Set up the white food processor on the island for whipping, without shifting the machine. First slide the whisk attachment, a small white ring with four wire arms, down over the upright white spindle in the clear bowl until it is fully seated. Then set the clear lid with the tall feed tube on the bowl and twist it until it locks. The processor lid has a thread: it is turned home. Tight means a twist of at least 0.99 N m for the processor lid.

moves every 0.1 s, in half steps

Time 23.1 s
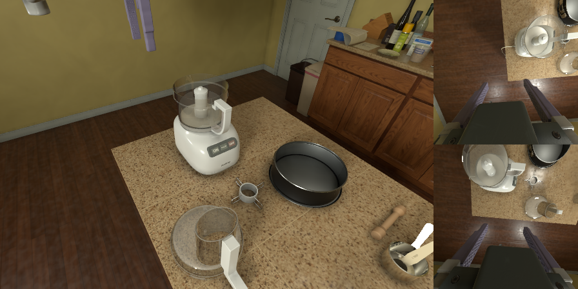C541 R462544378500600500555500416080e442492326 L440539450500600500554500416080e394487480

hold
R512504497501502498500
R529508494501508496500
R555514489502514491500
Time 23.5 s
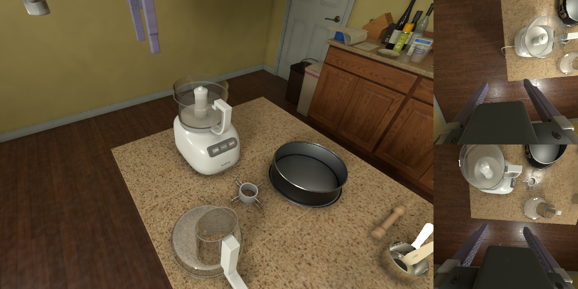C541 R466545377502600500552499414080e442492326 L440539450500600500554500416080e394487480

R577520487503518487500
R593526483504522484500
R601526481505524482500
R604526478505526482500
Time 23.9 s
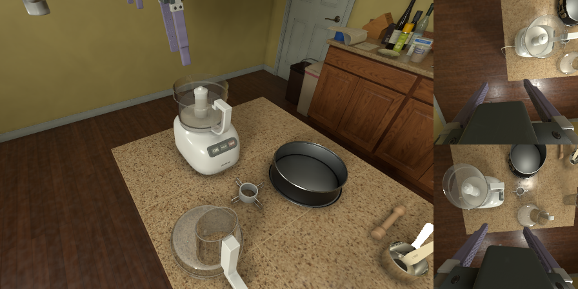C541 R484550374512599502538498407080e443494328 L440539450500600500554500416080e394487480

R604526478505526480500
R606528480505526480500
R606528480505524480500
R608528479505524480500
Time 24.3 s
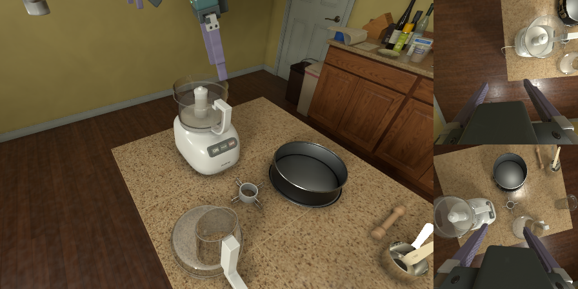C541 R505556370524597503521498402080e447496333 L440539450500600500554500416080e394487480

R608526479505526480500
R601524481505526482500
R590522482504522482500
R575518486502518485500
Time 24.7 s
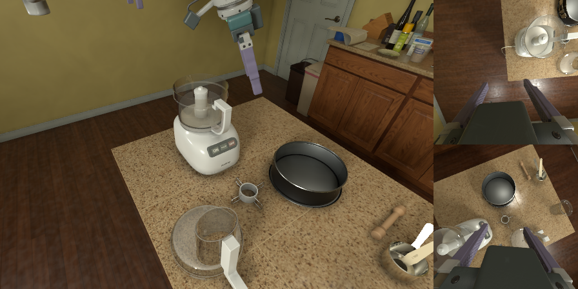C541 R524561366535594501505499400080e452500343 L440539450500600500554500416080e394487480

R555512489501512489500
R533506493502508491500
R516502498
hold
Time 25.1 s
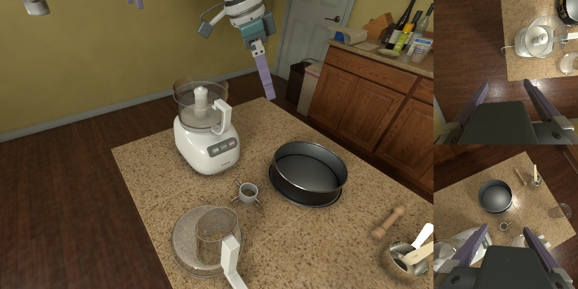C541 R530562365539592500500500400080e454501349 L440539450500600500554500416080e394487480

R501500502500500500500
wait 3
R500504500 L500504500
R500512500e500506500 L500512500e500512500
R500520500e500516500 L500520500e500522500
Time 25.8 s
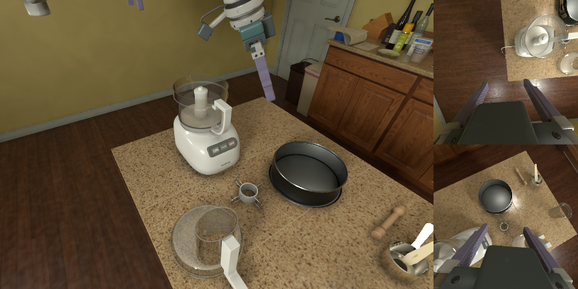C541 R530564365539592500500500400080e454502350 L440540450500600500554500416080e394488480

R499528498e500528500 L500528500e498528499
R500534500e501534502 L500534500e498532501
R500544500e501538504 L500544500e500538500
R502542499e501536502 L500542500e500540500
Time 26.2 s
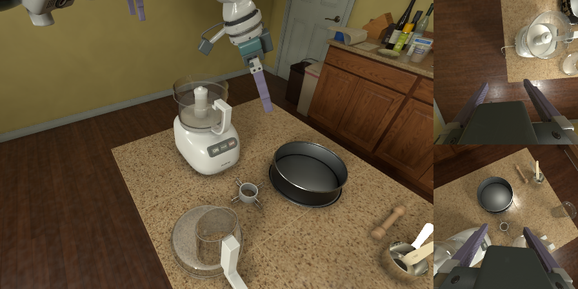C541 R530571365539592500500500400080e454508350 L440548450500600500554500416080e394494480

R500546500e500542500 L500544500e500544500
R500544500e500544500 L500544500e500544500
R500540500e500540500 L500540500e500540500
R500538500e500540500 L500540500e500540500
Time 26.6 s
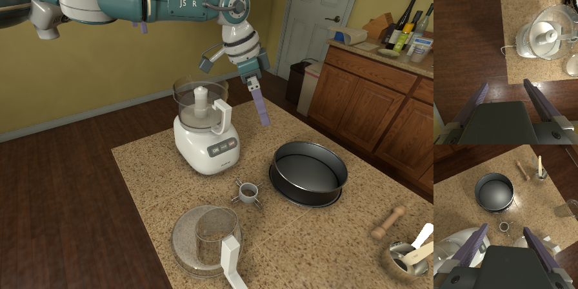C541 R530580365539592500500500400080e454516350 L440556449500600500554500416080e394503480

R500536500e500538500 L500538500e500538500
R500538500e500536500 L500536500e500536500
R500540500e500540500 L500540500e500540500
R500538500e499540498 L500538500e500540500
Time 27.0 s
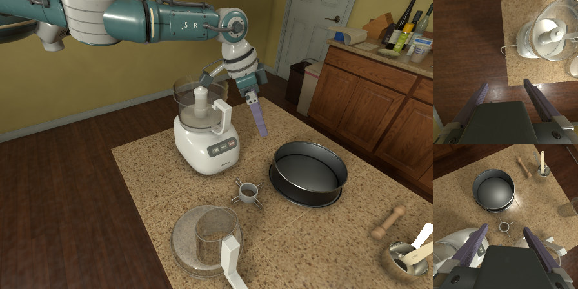C541 R530587365539592500500500400080e454524350 L440564449500600500554500416080e394511480

R500540500e499542498 L500540500e500542500
R500544500e500544500 L501544502e500544500
R500542500e500542500 L500542500e500542500
R500544500e500542500 L500544500e500542500
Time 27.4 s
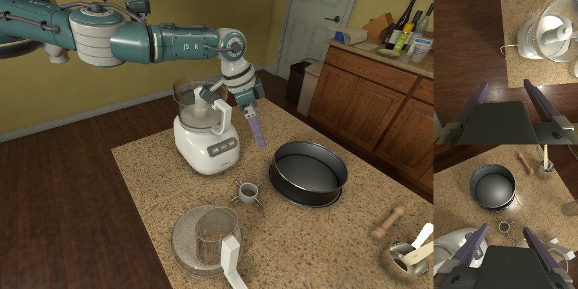C541 R530596365539592500500500400080e454533350 L440573450500600500554500416080e394519480

R500542500e500544500 L500542500e500542500
R500544500e500544500 L500544500e500544500
R500542500e500542500 L500542500e500542500
R500542500e500542500 L500542500e500542500
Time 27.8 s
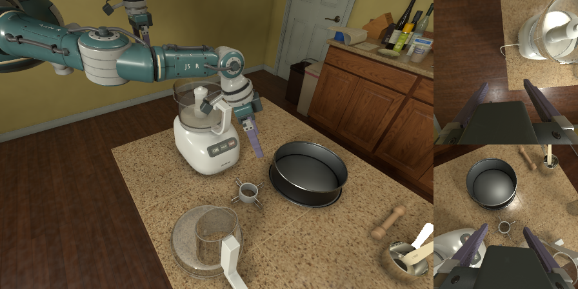C541 R530605365539592500500500400080e454541350 L440582450500600500554500416080e394528480

R500540500e500540500 L500540500e500540500
R500538500e500540500 L500538500e500540500
R500538500e500540500 L500538500e500540500
R500540500e500538500 L500540500e500540500
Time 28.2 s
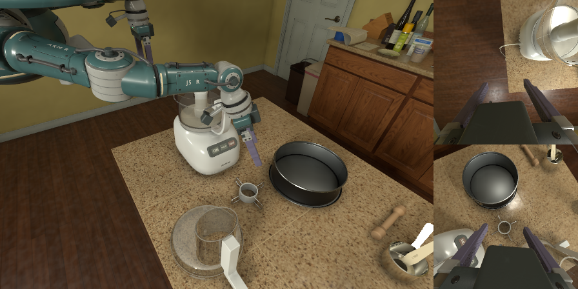C541 R530612365539592500500500400080e454549350 L440589450500600500554500416080e394536480

R500542500e500538500 L500540500e500538500
R500540500e500540500 L500540500e500540500
R500538500e500540500 L500540500e500540500
R500534500e500536500 L500536500e500536500
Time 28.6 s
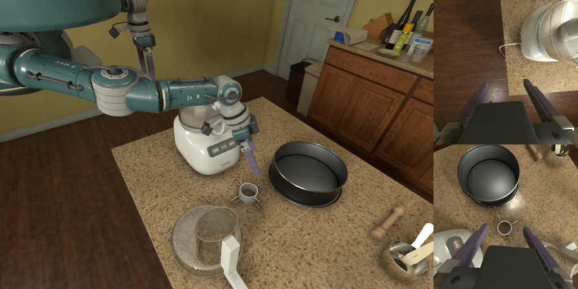C541 R530620365539592500500500400080e454557350 L440597449500600500554500416080e394544480

R500536500e500536500 L500534500e500534500
R500538500e500538500 L500538500e500538500
R500538500e500538500 L500538500e500538500
R500538500e500538500 L500538500e500538500
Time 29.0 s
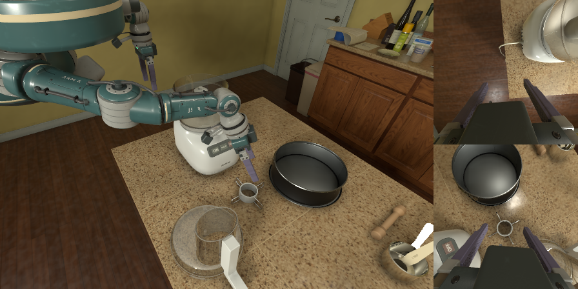C541 R530628365539592500500500400080e454565350 L440605450500600500554500416080e394551480

R500538500e500538500 L500538500e500538500
R500538500e500538500 L500538500e500538500
R500538500e500538500 L500538500e500538500
R500538500e500538500 L500538500e500538500
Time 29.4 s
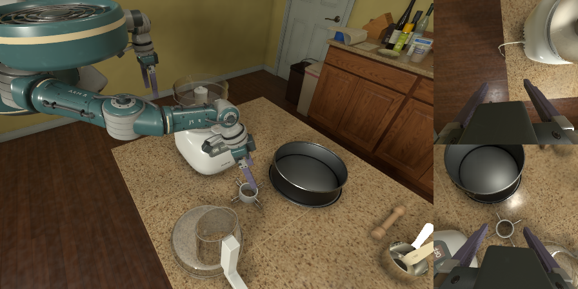C541 R530636365539592500500500400080e454572350 L440613450500600500554500416080e394559480

R500536500e500536500 L500536500e500536500
R500534500e500536500 L500534500e500536500
R500534500e500534500 L500534500e500534500
R500530500e499532498 L500530500e500532500
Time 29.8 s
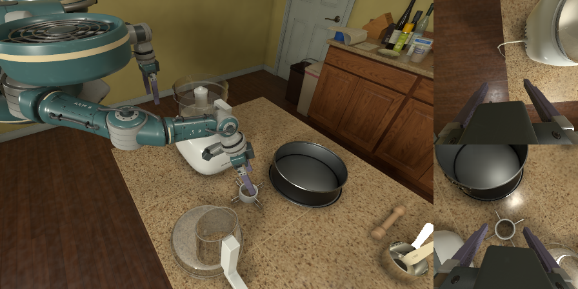C541 R530643365539592500500500400080e454580350 L440620449500600500554500416080e394566480

R500522500e501528496 L500522500e499528498
R500512500e501520498 L500512500
hold
hold
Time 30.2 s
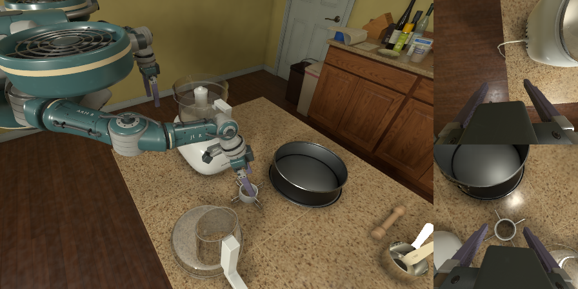C541 R530645365539592500500500400080e454584349 L440621450500600500554500416080e394570480

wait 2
R500502500 L500502500
hold
R500514500
R500532500
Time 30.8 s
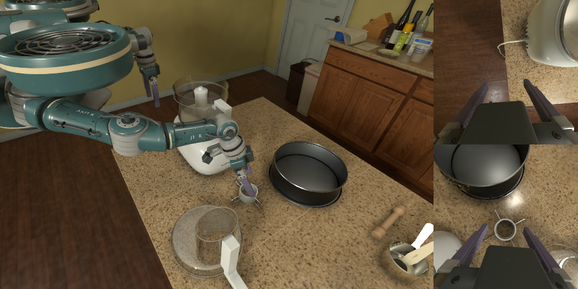C541 R530646365539592500500500400080e454584350 L440622450500600500554500416080e394570480

R498548501
R498552499
R500546500
R500538500
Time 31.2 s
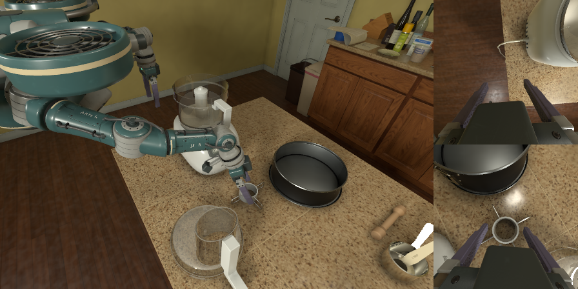C541 R530655365539592500500500400080e454588353 L440622450500600500554500416080e394570480

R500526500
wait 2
R500500500500500500460
R500500500500500500460
R500500500500500500460
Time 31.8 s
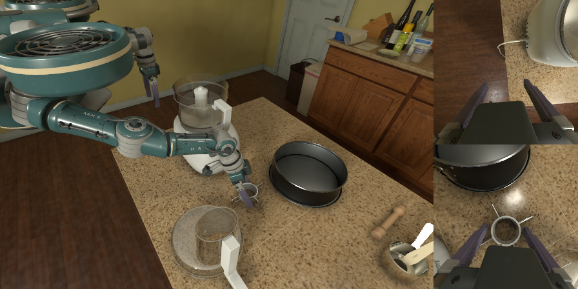C541 R530658365539592500500500400080e454590355 L440622450500600500554500416080e394570480

hold
hold
R500500500500500500460
R500500500500500500460
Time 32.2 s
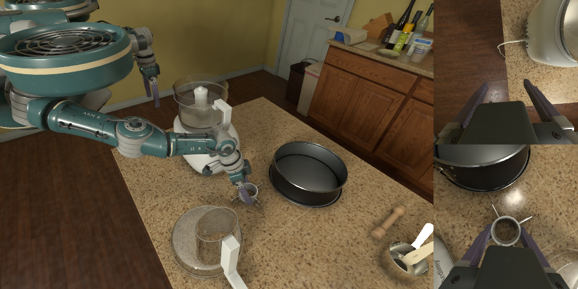C541 R530658365539592500500500400060e454590355 L440622450500600500554500416080e394570480

R500500500500500500490
R500500500500500500490
R500500500500500500490
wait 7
L500498500
R500490500e501488502 L500490500e500490500
R500476500e501474502 L500476500e500476500
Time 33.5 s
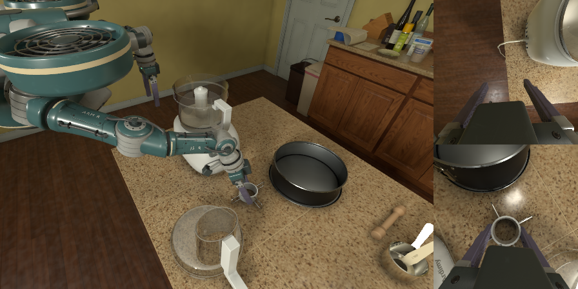C541 R530657365539592500500500400060e454589355 L440620450500600500554500416080e394569480

R500458500e500458500 L500460500e500460500
R500448500e501450496 L500448500e500450500
R500442500e500446494 L500440500e499446498
R500444500e501448496 L502444499e499448498
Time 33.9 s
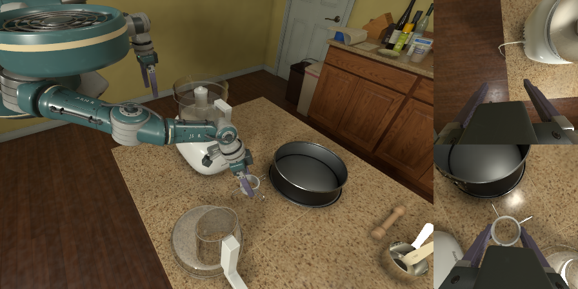C541 R530646365539592500500500400060e454580354 L440610450500600500554500416080e394560480

R500448500e499450498 L502450499e499450498
R500452500e500452500 L500454500e500452500
R500452500e500452500 L500452500e500452500
R500452500e500450500 L500450500e500452500
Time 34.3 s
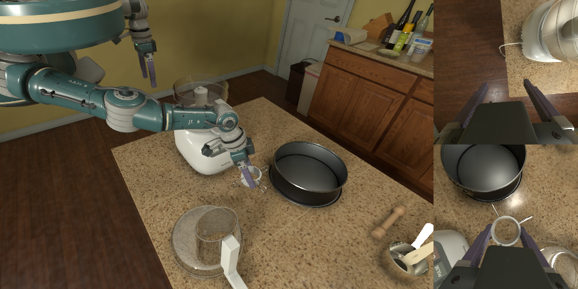C541 R530636365539592500500500400060e454570354 L440600450500600500554500416080e394550479

R500454500e501452502 L500454500e500452500
R500462500e500456508 L500464500e501458502
R500478500e500474508 L500480500e500472500
Re501490504
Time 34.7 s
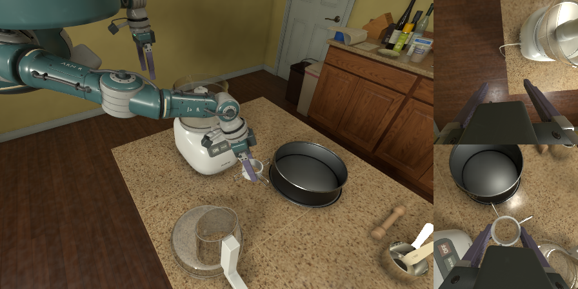C541 R530630365539592500500500400060e454562355 L440594449500600500554500416080e394542480

hold
hold
hold
hold
R500478500500498500500
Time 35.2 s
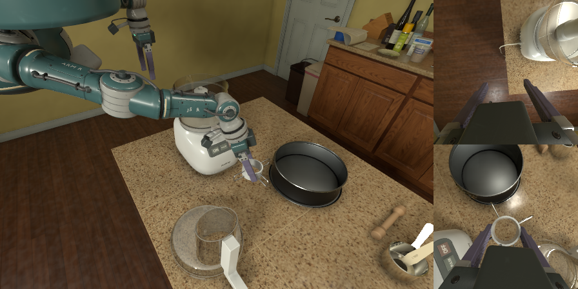C541 R530630365539592500500500400060e454562355 L440594450500600500554500416080e394542480

R500454500500496500500
R500424500500492500500
R501406502500490500500
R501390502500488500500
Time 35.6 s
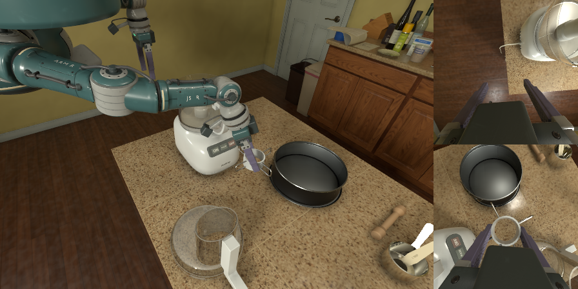C541 R530617365539592502505500400060e453556349 L440594450500600500554500416080e394542480

R499386502500486500500
R497384505500486500500
R493388512501486502500
R476410540501484502500
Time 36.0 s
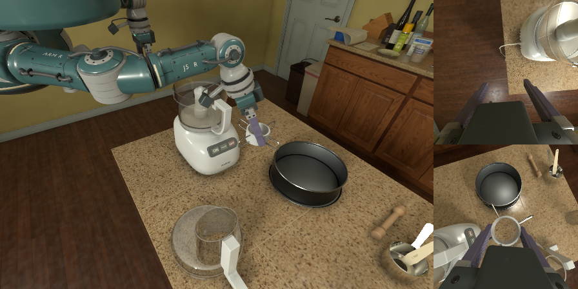C541 R529594366539592506514500401060e454547347 L440594450500600500554500416080e394542480

R458436567500482500500
R442468586498482501500e491488484
R436490594500484500500
R433504597501484502500
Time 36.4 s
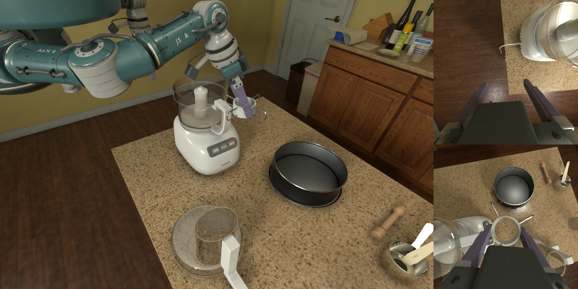C541 R519585381539592509526499403060e453544344 L440594450500600500554500416080e394542480

R434508601501484502500
R434506601501484502500
R433506599502484501500
R433504599502484501500
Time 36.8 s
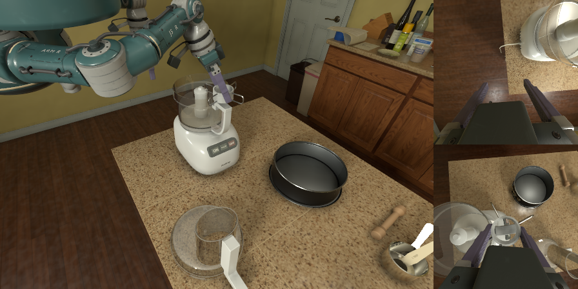C541 R506586401537592514536499407060e454545348 L440594450500600500554500416080e394542479

R435506598501484502500
R438504593501486502500e512496551
R446504583501488502500e509492547 Le500496500
R457502563500490500500
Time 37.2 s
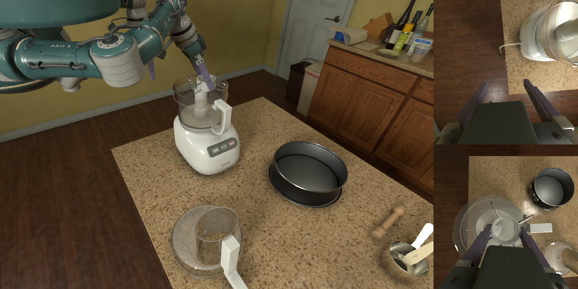C541 R494587419535592517545500411060e456544357 L440594449500600500554500416080e394541480

R470502543500492500500
R485498523
R496500507
hold
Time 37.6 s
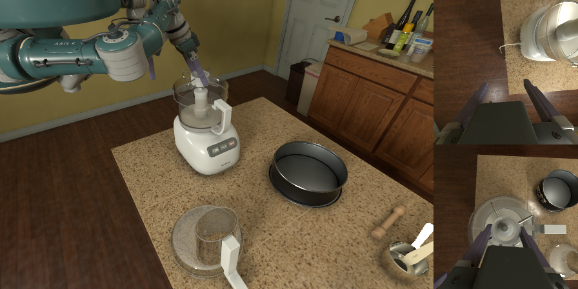C541 R490587425534592518548500412060e456544361 L440594450500600500554500416080e394542480

R500500500
hold
R500508500
R501524502
R499536502
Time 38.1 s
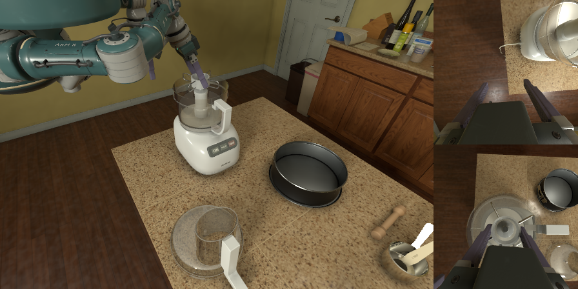C541 R490590425534592518548500412060e456545361 L440594450500600500554500416080e394542480

R499536502
R500534500
R500534500
R500542500
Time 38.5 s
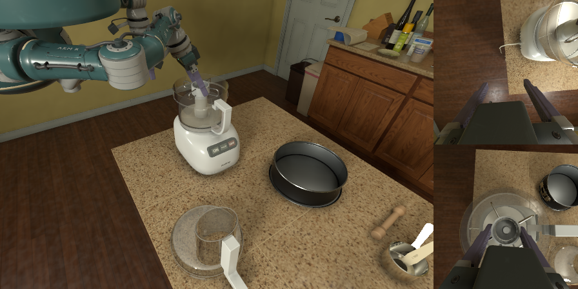C541 R489597425534592518548500412060e456549361 L440594450500600500554500416080e394542480

R500552500
R499564498
R500566500
R500560500
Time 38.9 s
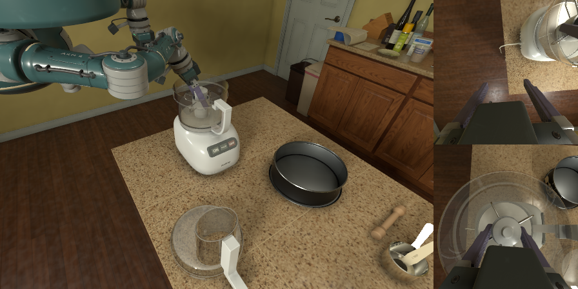C541 R490610425534592518548500412060e456554360 L440594450500600500554500416080e394542480

R500548500
R498536501
R500526500
R498520501
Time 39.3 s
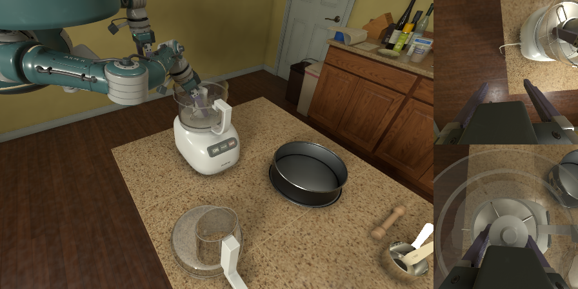C541 R490617425534592518548500412060e455558360 L440594450500600500554500416080e394542480

R498516501
R498514501
R496520499
R496522499
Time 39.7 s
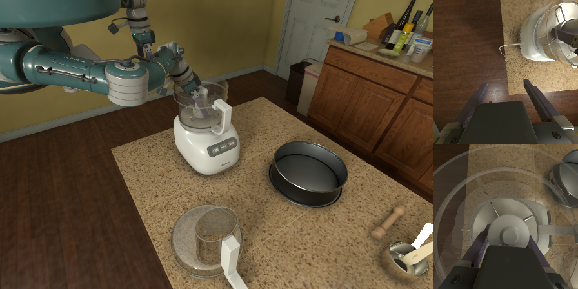C541 R490617425535592519548500412060e455558360 L440594449500600500554500416080e394541480

hold
hold
R496510499
R498500499e502492499
R498498501
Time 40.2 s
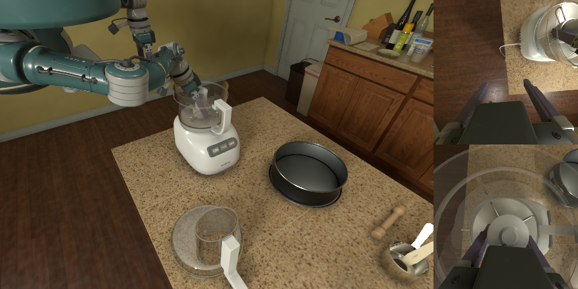C541 R490617425534592519548500412060e455558360 L440594450500600500554500416080e394542480

R498498501500500500500
hold
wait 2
R498498501500500500515
hold
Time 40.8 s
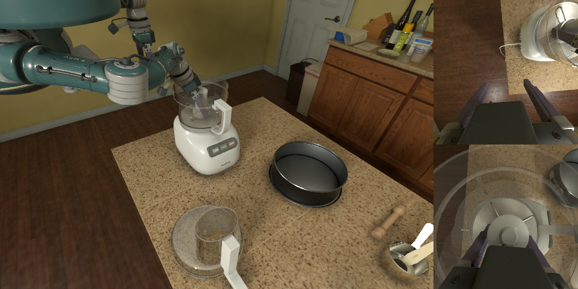C541 R490617425534592519548500412060e455558360 L440594450500600500554500416080e394542480

R498500501
hold
hold
hold
R499488498
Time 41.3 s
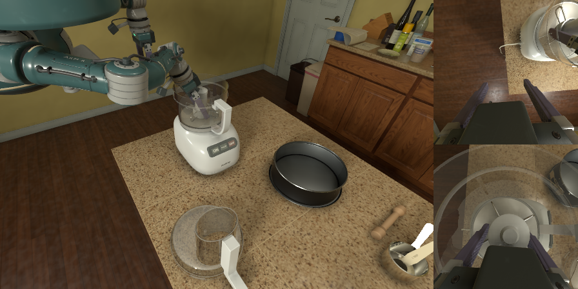C541 R489617425534592519548500412075e455558360 L440594450500600500554500416080e394542480

R499468498
R502440499
R502416501
R502398499
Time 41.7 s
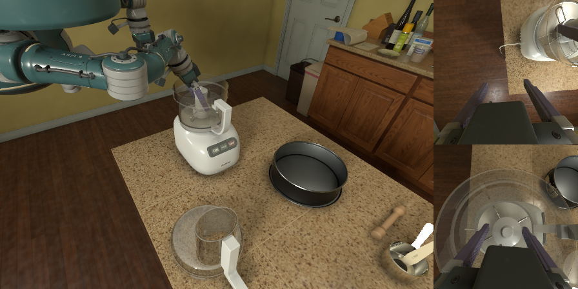C541 R490607425534592519548500412075e456553360 L440594450500600500554500416080e394542480

R501390496
R510404475
R524430444499498498500
R535464414501498496497e488484431
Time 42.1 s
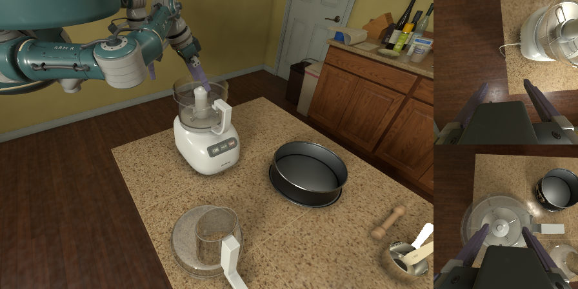C541 R492588420535592519548500412075e456546356 L440594450500600500554500416080e394542480

R539488400e477494415
R544502393501500496500
R544506393501500496500
R544504393500500494500
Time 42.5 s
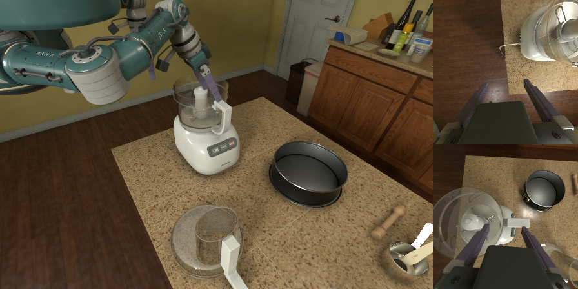C541 R500587399537590521549500413072e451546340 L440594450500600500554500416080e394542480

R545506390500500494500
R539506392500500494497
R535506391501500496500
R528506389501500496500
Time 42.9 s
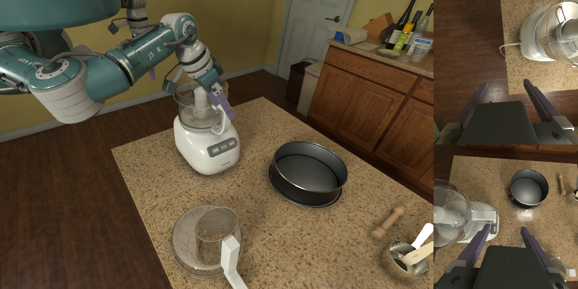C541 R508588377541589522549499413069e444547328 L440594450500600500554500416080e394542480

R522506388500498494500
R510508385500498494500
R502506385500498494500
R492506386503500495496
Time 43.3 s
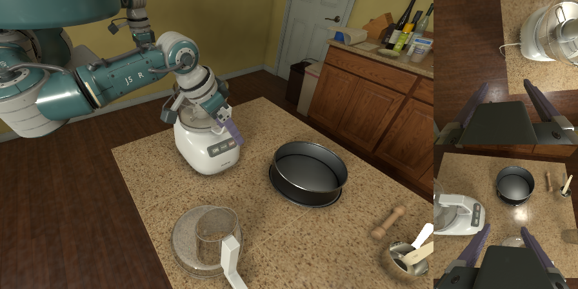C541 R511589355544587523550498414069e435546319 L440594450500600500554500416080e394542480

R486508388503500495500
R480508387500500494495
R479508390500498494500
R476508386500498494500e461500477
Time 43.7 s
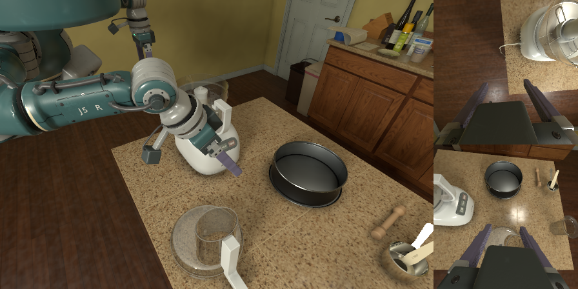C541 R508590332547585525551497414064e425544312 L440594450500600500554500416080e394542480

R476508388501498496500e471510485
R478506394501500496500e483508492
R479506400501500496500
R483506415499500496497
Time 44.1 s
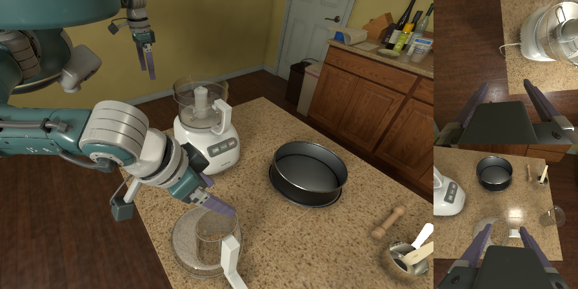C541 R504592310550583526551497414064e420546310 L440594450500600500554500416080e394542480

R488504439499498496500
R494502464
R498502484
hold
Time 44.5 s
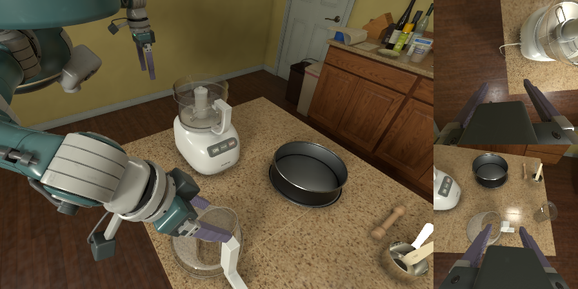C541 R502592302551582527552496415061e422546311 L440594450500600500554500416080e394542480

R500500500
hold
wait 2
R500504500 L500504500
R500516500e500516500 L500516500e500518500
